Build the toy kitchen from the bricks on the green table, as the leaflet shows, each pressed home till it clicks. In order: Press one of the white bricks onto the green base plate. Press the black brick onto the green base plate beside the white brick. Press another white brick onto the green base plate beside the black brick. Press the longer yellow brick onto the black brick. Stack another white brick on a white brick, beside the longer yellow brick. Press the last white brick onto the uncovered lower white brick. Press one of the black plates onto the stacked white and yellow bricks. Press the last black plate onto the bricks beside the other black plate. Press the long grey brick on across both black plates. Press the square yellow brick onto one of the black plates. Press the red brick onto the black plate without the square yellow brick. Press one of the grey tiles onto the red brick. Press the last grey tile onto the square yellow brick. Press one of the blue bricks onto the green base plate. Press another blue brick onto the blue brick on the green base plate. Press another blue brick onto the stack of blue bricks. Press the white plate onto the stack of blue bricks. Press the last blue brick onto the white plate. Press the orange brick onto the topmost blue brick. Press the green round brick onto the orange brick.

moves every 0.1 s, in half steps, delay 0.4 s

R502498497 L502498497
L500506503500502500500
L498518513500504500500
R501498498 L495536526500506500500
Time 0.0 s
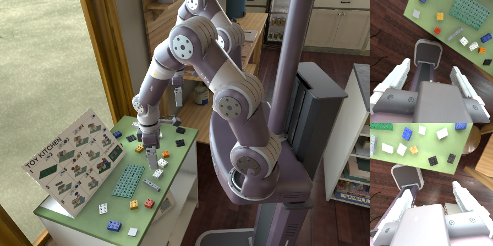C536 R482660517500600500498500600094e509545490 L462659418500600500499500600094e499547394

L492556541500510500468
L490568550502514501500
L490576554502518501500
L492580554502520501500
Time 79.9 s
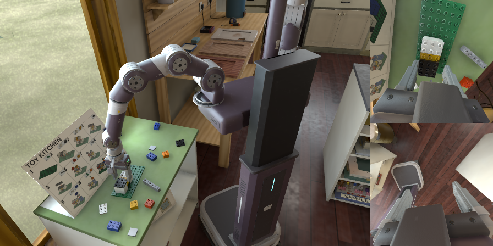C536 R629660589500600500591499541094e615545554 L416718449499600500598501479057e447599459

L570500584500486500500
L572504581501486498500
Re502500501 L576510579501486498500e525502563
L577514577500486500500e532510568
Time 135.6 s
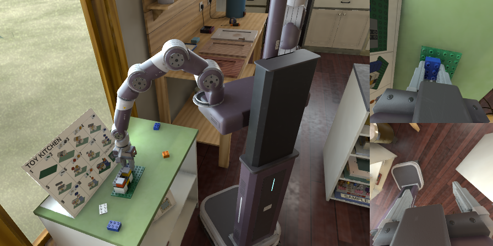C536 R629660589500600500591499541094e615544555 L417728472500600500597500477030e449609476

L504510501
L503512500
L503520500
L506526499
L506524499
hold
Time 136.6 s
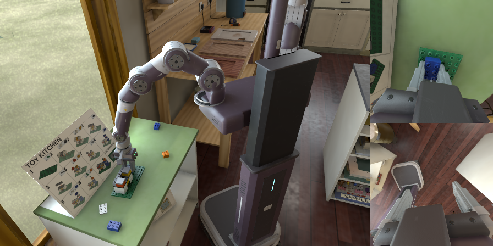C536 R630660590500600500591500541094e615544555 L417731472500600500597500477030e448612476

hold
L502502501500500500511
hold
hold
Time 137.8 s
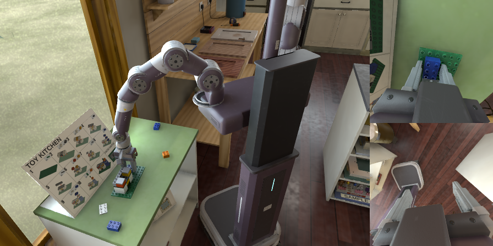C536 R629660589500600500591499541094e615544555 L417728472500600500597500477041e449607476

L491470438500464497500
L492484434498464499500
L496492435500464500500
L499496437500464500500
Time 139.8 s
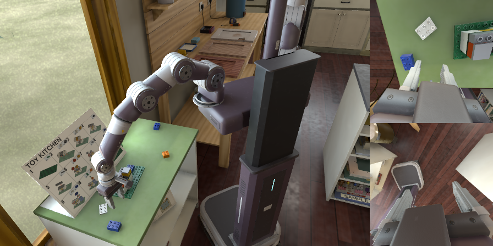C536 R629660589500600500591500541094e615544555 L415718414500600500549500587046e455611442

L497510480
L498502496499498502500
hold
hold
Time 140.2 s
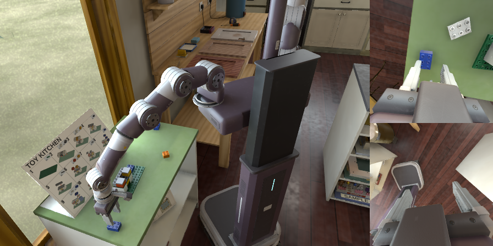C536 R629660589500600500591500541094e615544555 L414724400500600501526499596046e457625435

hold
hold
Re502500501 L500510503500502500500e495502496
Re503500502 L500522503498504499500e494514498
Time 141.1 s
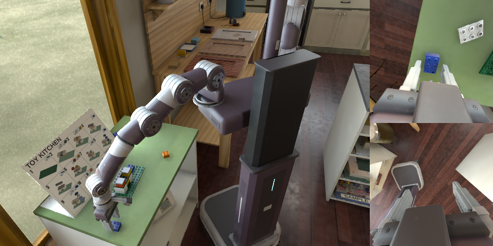C536 R629660589500600500591499541094e615544555 L413728398501600500524500597046e457630434

Le498498496
L502500501
hold
L500498500500500500460
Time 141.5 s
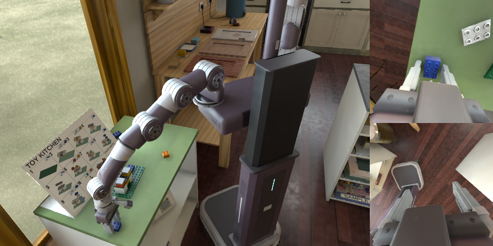C536 R629660589500600500591499541094e615544555 L413732398501600500524500597046e457636434

L500498500500500500460
L502498501500500500460
hold
L502490504500498500500
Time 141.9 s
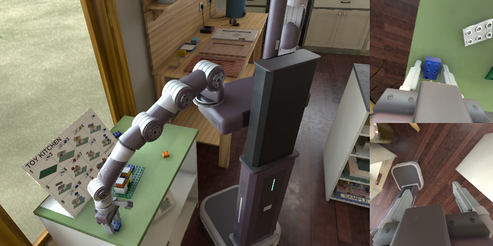C536 R629660589500600500591499541094e615544556 L413733398501600500524500597046e457636434

L501480508500496500500
Re497506490 L501466523499488502500e497478500
L506456546500478500500e481408509
L510452564500470500500
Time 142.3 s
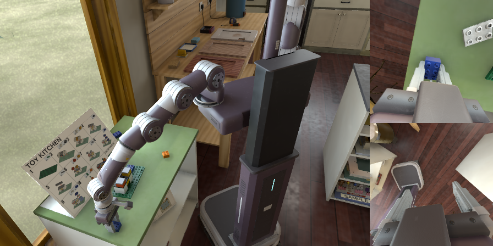C536 R629660589500600500591499541094e615544555 L414733398501600500524500597030e457635434

L511452573500466500500
L510458570501464498500
L508462566501464498500
L507468565503464500500
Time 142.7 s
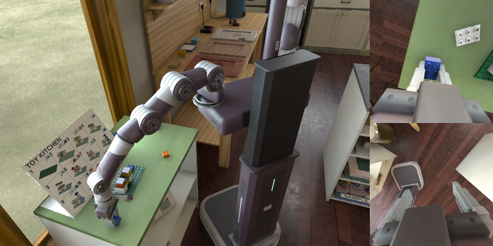C536 R629660589500600500591499541094e615544555 L414725404500600499512501599030e453617436

L505470564503464500500
L506472562501464498500
L506476562501464498500
L505478564500464500500
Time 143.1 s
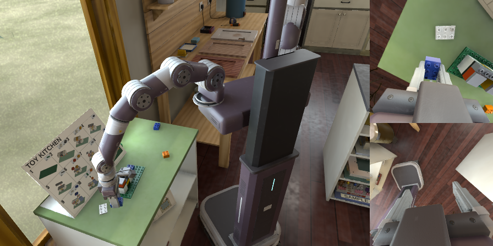C536 R629660589500600500591499541094e615544555 L416717419500600499485501599030e451603443

L505480564500464500500
L506482562501464498500
L505482564501464498500
L504486565502464501500
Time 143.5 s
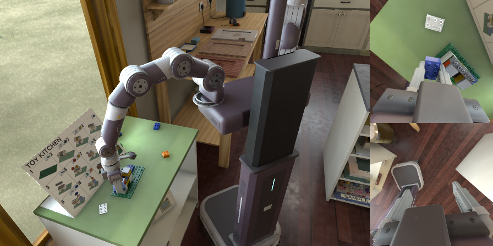C536 R629660589500600500591499541094e615544555 L417712433500600500458500591030e450594451

L504488565502464501500
L503490567500464500500
L502492568500464500500
L500504567502464501500
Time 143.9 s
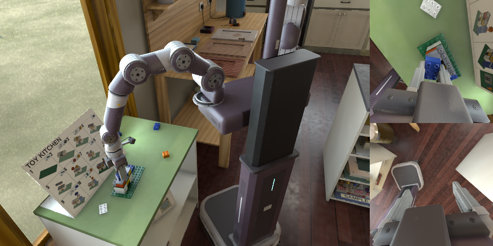C536 R629660589500600500591499541094e615544555 L418708445501600499437501578030e449590458

L498522563502464501500
L498544553501466498500
L497562535502466501500
L499564519500470503500
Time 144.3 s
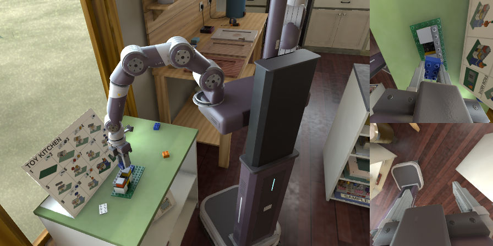C536 R629660589500600500591499541094e615544555 L418706462500600499416500555030e448586470

L500552507500480503500
L502532501502488501500
L501512498
hold
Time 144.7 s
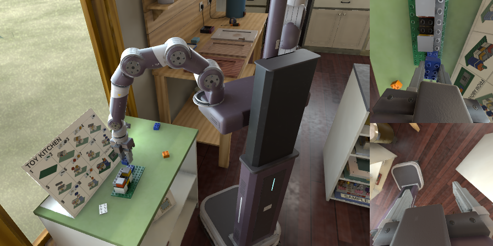C536 R629660589500600500591500541094e615544555 L418717472501600500405501531030e444597475

L501496498499500502500
hold
hold
hold
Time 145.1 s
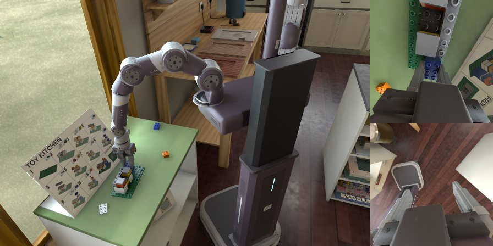C536 R629660589500600500591499541094e615544555 L417723472500600501403500524030e443601475

hold
L500504500501500498500
L500510500
L501512498503498500500
L503514500
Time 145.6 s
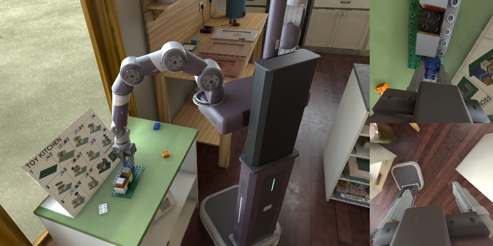C536 R629660589500600500591499541094e615544555 L417723472499600500403499524030e443601475

L503520500500500500500
L504526501
L506526502
hold
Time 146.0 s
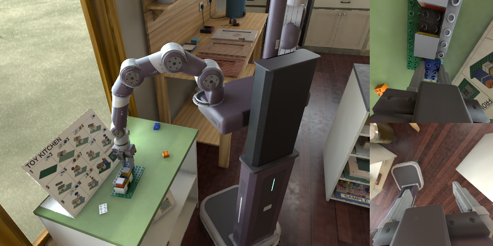C536 R629660589500600500591499541094e615544555 L417726472500600501403500523030e443603474

L504516501
L503506500
L503502500
hold
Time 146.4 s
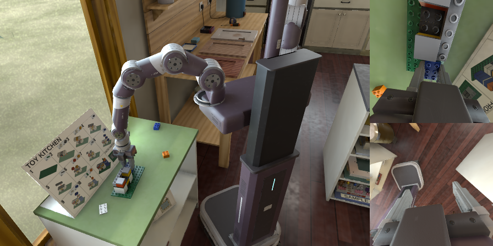C536 R630661590500600500591500541094e615544555 L417726472499600501403499523030e442605474

hold
hold
L503502500501500498511
hold
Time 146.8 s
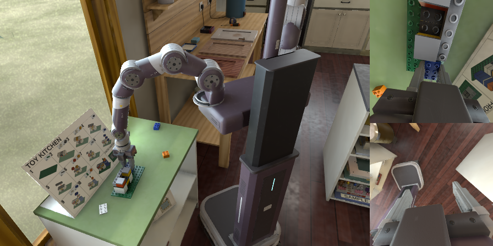C536 R629660589500600500591499541094e615544555 L417726472500600501403500523030e443604474

hold
L500500500500500500500
L500486500
L502464501
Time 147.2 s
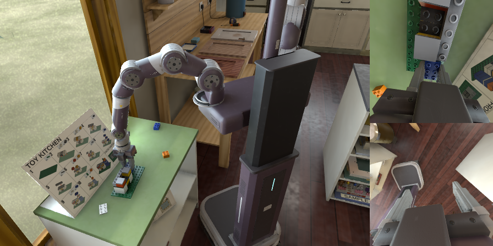C536 R629660589500600500591500541094e615544555 L417726472500600501403500523030e443604474

L504442511
L506424529498502499500
L505422551
L506434569498504499500
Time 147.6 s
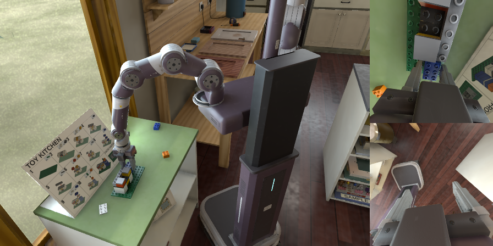C536 R629660589500600500591499541094e615544555 L417725472500600501403500523041e443601474

L507452565500504500500
L506468546503502500500
L504482525
L501492508
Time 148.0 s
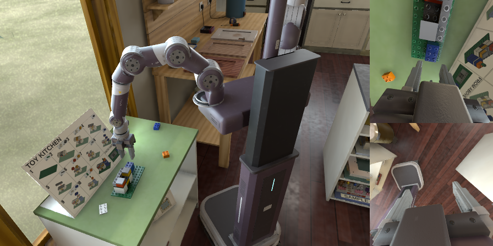C536 R629660589500600500591499541094e615544555 L418709480500600500403500524041e447587483

hold
hold
hold
B498502497
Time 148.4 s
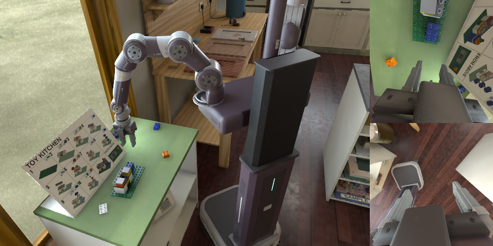C536 R629660590500600500591499541094e615544555 L419703489500600501403500526041e448583487

B493506487
B485513473
B477521459
B470527448
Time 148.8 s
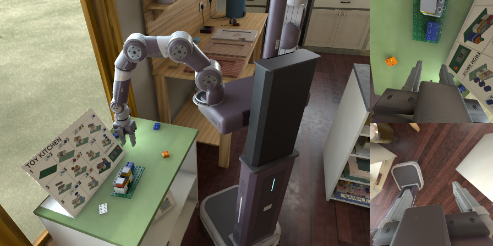C536 R629660589500600500591500541094e615544555 L419703489500600501403500526041e448583487

B466532439
B463536432
B461538428
B461537428
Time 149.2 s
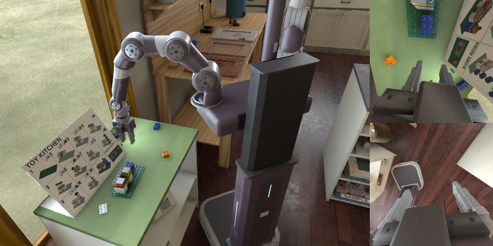C536 R637660569500600500595500530094e618544536 L416703494500600501407500537041e445583488

B463536430
B466533436
B469529444
B475523455
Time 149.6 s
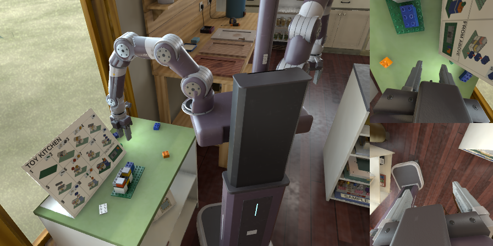C536 R643660530500600500600500509094e618544502 L411703504501600501417500556041e438583492

B482516468
B489510481
hold
hold
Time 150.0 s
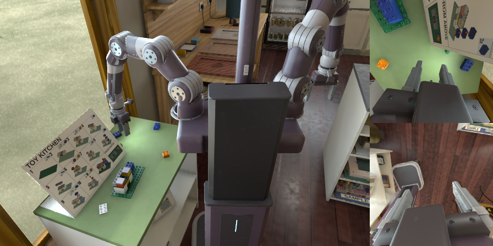C536 R641660498501600501600499491094e613544475 L409704513501600501428500570041e434583497

hold
hold
hold
hold
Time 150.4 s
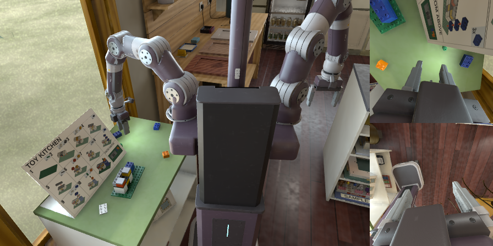C536 R640660492501600500599499488094e611544470 L409703515501600501431500572041e433583498

hold
hold
L496506515
L488514533499500502500
